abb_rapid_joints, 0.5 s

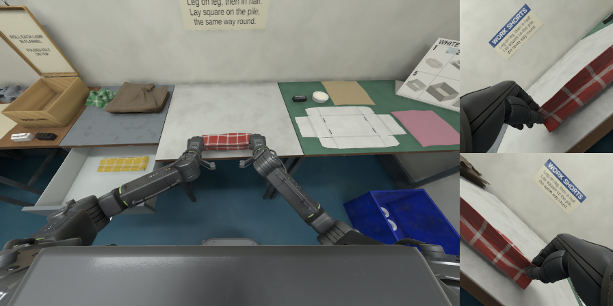R joints 11 21 -36 107 -19 -51 47, 544 -97 833, 47 4 -88, 88 7 47, 0, tips 13 32 105, 16 43 106, 4 41 106, -11 38 102, -23 40 92. L joints 28 38 -62 110 -21 -62 77, 533 123 832, 47 -1 -88, -88 1 -47, 0, tips 10 -35 105, 15 -44 106, 3 -41 106, -10 -38 102, -23 -40 92. Torso joints 730. Base. Head 0 56. Camera 124 0 1388, 56 0 -83, 0 -100 0
T_ROB_R: MoveAbsJ [10.7,21.0,-36.5,107.3,-19.4,-51.1,47.4], vmax, fine, tool0;
T_ROB_R: g_MoveTo 0.0;
T_ROB_R: Set_thumb [12.9,32.0,105.5];
T_ROB_R: Set_index [15.9,42.9,105.6];
T_ROB_R: Set_middle [3.6,41.0,106.2];
T_ROB_R: Set_ring [-10.6,37.8,101.8];
T_ROB_R: Set_little [-23.4,40.2,92.0];
T_ROB_L: MoveAbsJ [27.6,38.2,-62.4,110.2,-20.6,-62.1,76.9], vmax, fine, tool0;
T_ROB_L: g_MoveTo 0.0;
T_ROB_L: Set_thumb [10.0,-35.5,105.4];
T_ROB_L: Set_index [15.1,-44.2,105.9];
T_ROB_L: Set_middle [3.2,-41.5,106.2];
T_ROB_L: Set_ring [-10.3,-38.0,102.1];
T_ROB_L: Set_little [-23.1,-40.2,92.0];
Set_torso [730.0];
Set_base [0.0,0.0,0.0];
Set_head [-0.1,56.0];

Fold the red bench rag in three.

T_ROB_R: MoveAbsJ [27.4,18.0,-36.9,96.4,6.7,-70.1,34.3], vmax, fine, tool0;
T_ROB_R: Set_thumb [14.0,51.0,98.4];
T_ROB_R: Set_index [16.7,32.6,101.7];
T_ROB_R: Set_middle [3.9,34.6,103.2];
T_ROB_R: Set_ring [-10.5,37.7,101.7];
T_ROB_R: Set_little [-23.4,40.4,91.9];
T_ROB_L: MoveAbsJ [41.5,34.0,-61.0,100.0,14.2,-68.3,60.0], vmax, fine, tool0;
T_ROB_L: Set_thumb [14.3,-55.9,98.0];
T_ROB_L: Set_index [16.5,-30.5,100.6];
T_ROB_L: Set_middle [4.0,-35.7,103.3];
T_ROB_L: Set_ring [-10.6,-38.8,102.0];
T_ROB_L: Set_little [-23.1,-40.5,92.0];
Set_base [0.0,0.1,0.0];
Set_head [-0.3,56.0];
